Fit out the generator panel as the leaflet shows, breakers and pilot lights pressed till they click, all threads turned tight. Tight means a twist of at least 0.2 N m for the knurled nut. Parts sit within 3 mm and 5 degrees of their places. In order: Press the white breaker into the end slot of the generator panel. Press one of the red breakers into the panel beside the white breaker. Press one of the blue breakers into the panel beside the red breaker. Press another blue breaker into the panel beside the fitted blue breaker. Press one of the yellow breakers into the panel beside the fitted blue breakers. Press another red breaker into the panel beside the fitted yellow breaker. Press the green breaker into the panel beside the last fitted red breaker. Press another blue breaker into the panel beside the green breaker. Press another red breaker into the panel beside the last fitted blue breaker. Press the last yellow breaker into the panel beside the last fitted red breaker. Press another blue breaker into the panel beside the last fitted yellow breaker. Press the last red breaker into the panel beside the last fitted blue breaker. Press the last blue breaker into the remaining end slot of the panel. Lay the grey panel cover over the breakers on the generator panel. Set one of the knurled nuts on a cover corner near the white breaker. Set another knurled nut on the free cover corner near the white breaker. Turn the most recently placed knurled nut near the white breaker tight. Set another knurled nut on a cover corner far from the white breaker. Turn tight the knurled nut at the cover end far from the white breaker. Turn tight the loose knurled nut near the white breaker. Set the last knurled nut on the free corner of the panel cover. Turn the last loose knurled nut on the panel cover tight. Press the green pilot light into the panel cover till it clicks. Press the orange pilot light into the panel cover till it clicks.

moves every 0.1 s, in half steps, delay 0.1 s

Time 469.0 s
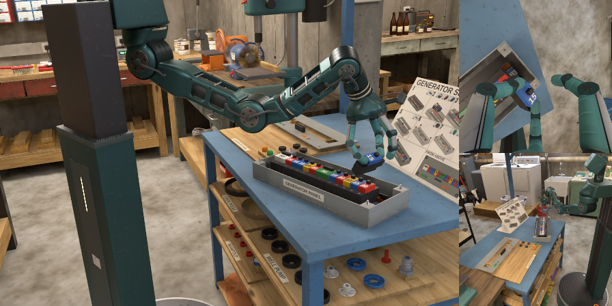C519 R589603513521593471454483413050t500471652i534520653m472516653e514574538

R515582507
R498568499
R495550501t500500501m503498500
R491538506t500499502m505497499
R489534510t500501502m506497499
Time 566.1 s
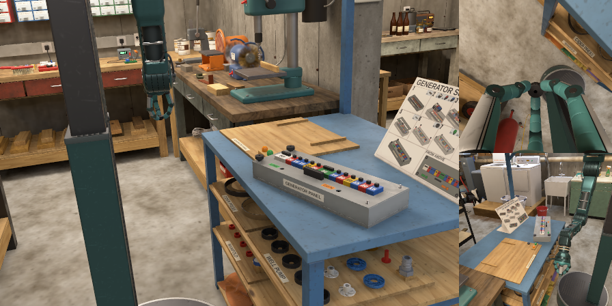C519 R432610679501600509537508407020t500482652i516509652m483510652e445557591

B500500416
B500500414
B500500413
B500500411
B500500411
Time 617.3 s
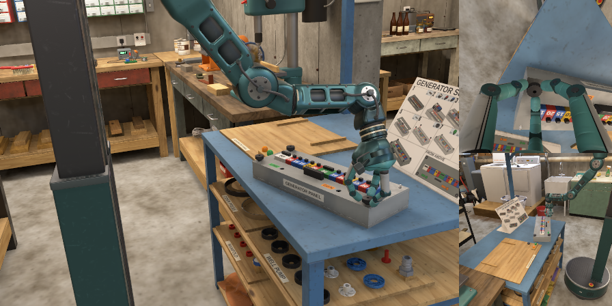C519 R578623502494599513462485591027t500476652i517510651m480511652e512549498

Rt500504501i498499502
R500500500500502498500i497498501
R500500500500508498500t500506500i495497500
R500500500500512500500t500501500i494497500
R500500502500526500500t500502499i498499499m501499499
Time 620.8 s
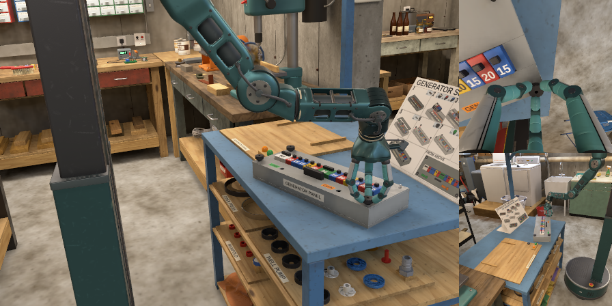C519 R579623503496599487470486406020t500485651i515509653m482511652e511550491

R488498493500538502500i470484478m529486480
R490498493500534502500i469484478m529486481
R492500496498528500500i469484478m526488483
R494504496498522500500t500523488i470484479m520491488
Rt500523487i474485482m522487485
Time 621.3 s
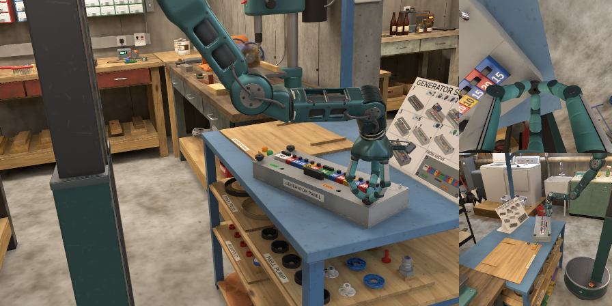C519 R579622502493599487446486417016t500481652i512507651m486508650e509552491

R492508498
hold
hold
Rt500494499i501501498m495503499
Rt500492498i506504499m494504499
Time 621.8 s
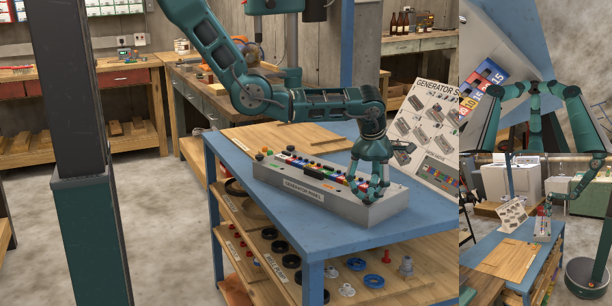C519 R579622502493599487445485417017t500481652i512507650m486508650e509552491

Rt500493497
Rt500489499i506504499m494504499
Rt500495502i506504499m492505500
Rt500499503i508504500m493504501
Ri508504503m496503503
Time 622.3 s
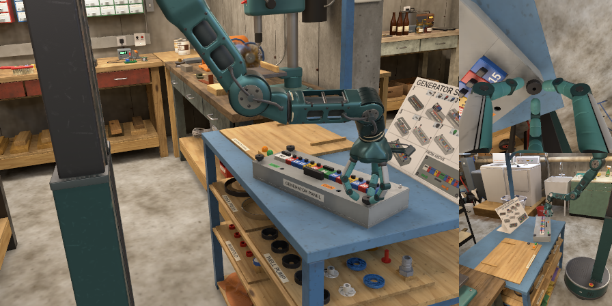C519 R578623502492599488445485418039t500470652i521512648m475514649e508552491

Ri504502504
Rm500500502
hold
Rm501499501
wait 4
R502498500
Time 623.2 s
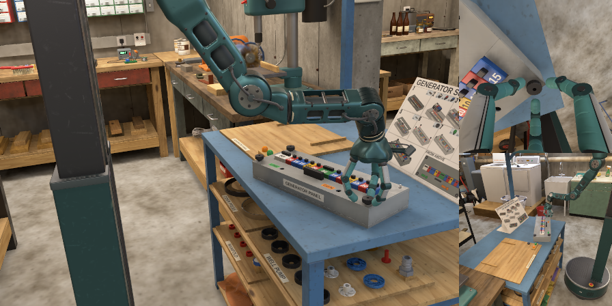C519 R578623502492599488445485418042t500471653i525515652m475515652e508552491

hold
hold
hold
R500476500500502498500t500502500i499499500m501500500
R496450504500496494500t500506498i494496498m506496498
R483440519501468486500t500502500i499499500m501499500
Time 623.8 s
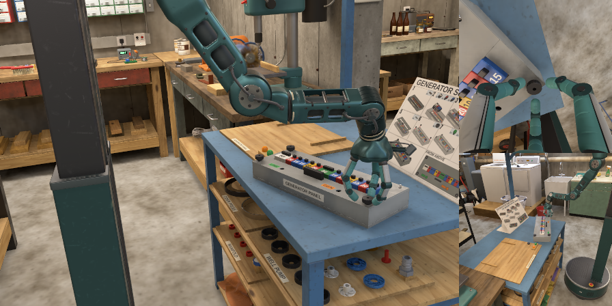C519 R579620502493599488444486418040t500472652i525514652m475514652e506553491

R466450538499436480500t500499501
R457466550497418478500t500497501
R455484554495412478500i501501501
R457494552493410480500
R461498548491410482500
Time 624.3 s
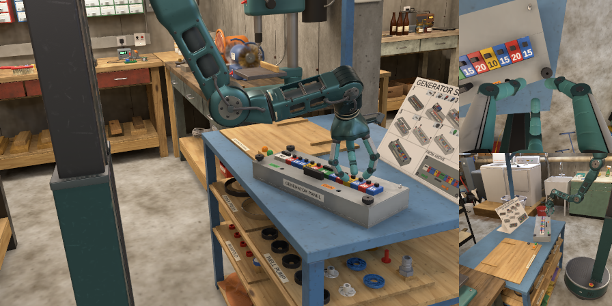C519 R570610513519598489500489401039t500472653i524514652m476514652e493559493

R466500544489412481500
R466502542487412481500
R466500540483412479500
R468500538481412479500
R470500538481414479500
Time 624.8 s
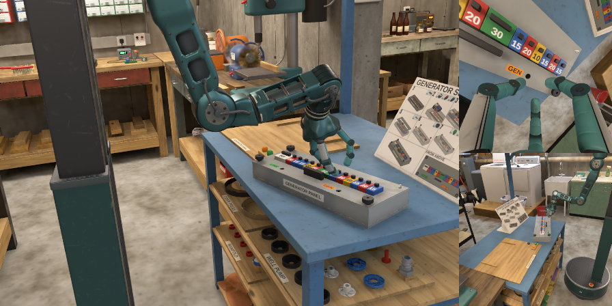C519 R561610524541591502567471432039t500472653i524514653m476514652e486561495

R470500536479414477500
R470500536477414475500
R472500535475416475500
R472500535475416477500
R474500537473416479500
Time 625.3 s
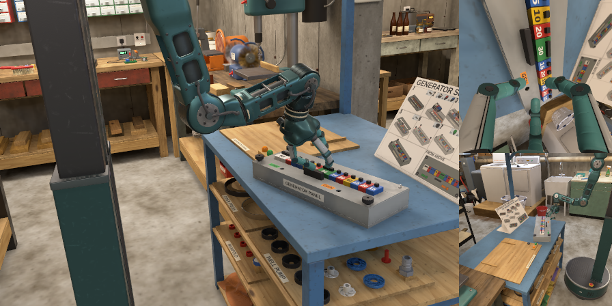C519 R554610534551583521585447503039t500472653i524514653m476514652e479562496

R474500537469416480500
R474500535467418482500
R474500535467416484500
R474500537467416486500
R476500537465416488500
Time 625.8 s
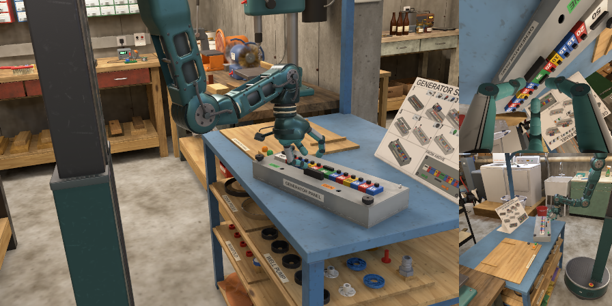C519 R547610544543583534545447572039t500472653i524514653m476514652e477562499

R476500537465416488500
R476500537467414488500
R474500537468414490500
R474500537470416490500
R474500537472414491500
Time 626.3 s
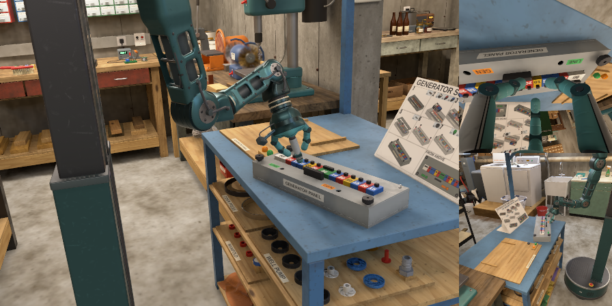C519 R540610553525591534474472592039t500472653i524514653m476514652e477562502

R472500537472414491500
R472500539474412491500
R472500541476412491500
R472500541476412493500
R470500542478412493500
